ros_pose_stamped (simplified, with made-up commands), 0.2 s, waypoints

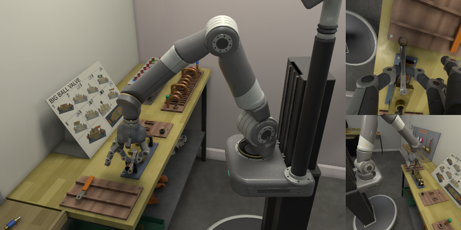R 541 -7 88, 8 -1 -100, 99 -6 8, 7, tips 0 -17 175, 30 95 176, 0 13 177, -30 94 176. Base. Camera 306 1044 932, 5 -85 -52, -100 -3 -4
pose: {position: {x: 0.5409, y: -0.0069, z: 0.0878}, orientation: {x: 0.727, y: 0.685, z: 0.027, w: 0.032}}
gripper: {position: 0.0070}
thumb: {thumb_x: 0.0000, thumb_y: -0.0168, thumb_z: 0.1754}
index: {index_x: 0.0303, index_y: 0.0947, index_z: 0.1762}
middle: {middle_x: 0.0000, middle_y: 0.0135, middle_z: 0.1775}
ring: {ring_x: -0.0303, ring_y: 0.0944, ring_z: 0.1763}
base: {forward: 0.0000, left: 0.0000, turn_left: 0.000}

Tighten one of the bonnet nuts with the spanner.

pose: {position: {x: 0.5417, y: -0.0072, z: 0.0878}, orientation: {x: 0.728, y: 0.684, z: 0.027, w: 0.032}}
gripper: {position: 0.0000}
thumb: {thumb_x: 0.0000, thumb_y: -0.0062, thumb_z: 0.1713}
index: {index_x: 0.0303, index_y: 0.0946, index_z: 0.1763}
middle: {middle_x: 0.0000, middle_y: -0.0010, middle_z: 0.1714}
ring: {ring_x: -0.0303, ring_y: 0.0941, ring_z: 0.1765}
base: {forward: 0.0001, left: 0.0000, turn_left: 0.000}
